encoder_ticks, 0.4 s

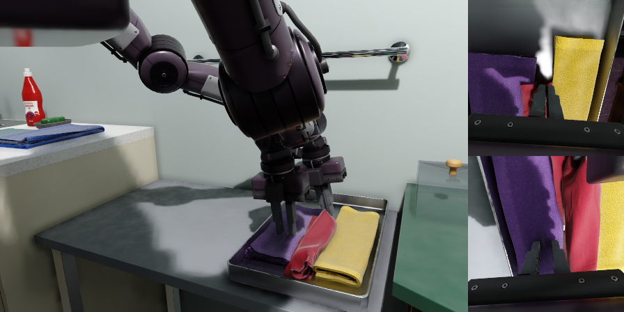R joints 34 -11 -50 46 -40 -71 60, 479 86 767, 10 -6 -99, 45 -89 10, 17. L joints 44 5 -33 32 -47 -46 -86, 616 93 770, 15 -17 -97, 44 -87 22, 3. Torso joints 821. Base. Camera 21 -429 1104, 53 81 -25, 83 -55 -4
2435,1925,1483,2569,1589,1245,2728,17,2554,2101,1668,2416,1514,1526,1064,3,821,0,0,2048

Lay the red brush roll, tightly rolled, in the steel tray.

2438,1934,1493,2572,1582,1246,2723,24,2554,2101,1668,2417,1514,1526,1065,1,821,0,0,2048
